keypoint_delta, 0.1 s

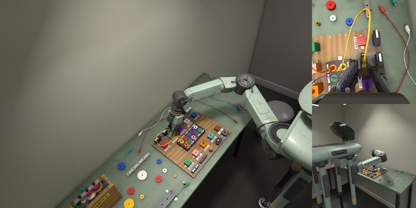R -53 1045 717, -29 93 -24, -63 1 78, 11. Base. Camera 1129, -10 73 67, 99 14 0

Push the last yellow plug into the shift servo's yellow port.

R500508500497500504503500496 B500500500
